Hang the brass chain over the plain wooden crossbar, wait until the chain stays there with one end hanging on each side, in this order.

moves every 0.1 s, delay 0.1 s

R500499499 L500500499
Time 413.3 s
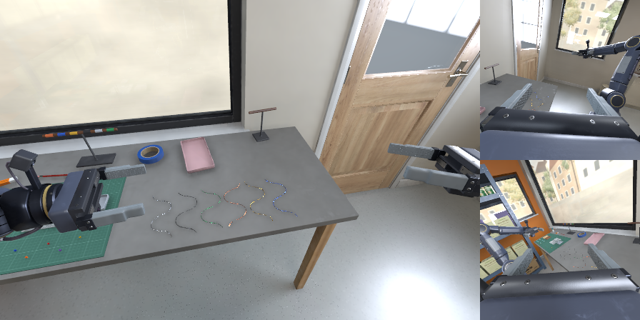C541 R575566327407507536536527589110e578539251 L455578321594507532533489406110e422538236

B502497504
B508490516
B516480532
B524471547
B530465558
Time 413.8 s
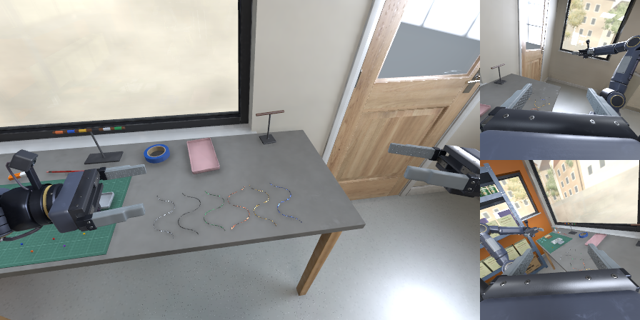C541 R575565329407507535535527590110e579539250 L455577320594507533534490406110e423537236

B534461566
B536458570
R499500500 B537457572
B535460566
B531464560
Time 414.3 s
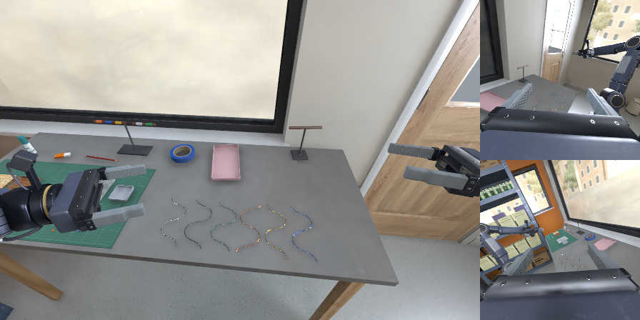C541 R575569332406507533534527590110e579542252 L456580322594507534535489407110e423541237

B526470551
B517479535
L497499497 B510487520
hold
hold
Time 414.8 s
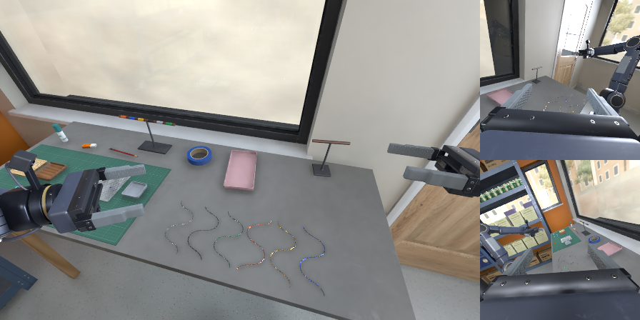C542 R574566326407507536537527589110e577540249 L455578320595507531532489406110e421538235

hold
hold
hold
hold
hold
R494498507502503501500
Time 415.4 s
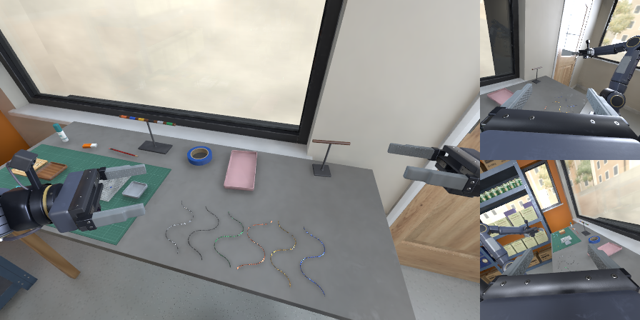C542 R574566326407507536537527589110e578540250 L455578320595507531532489406110e421538236

R488497515505507503495
R482497522507510505500
R478497526508513505492
R476496527506516506500
R477497525504517508494
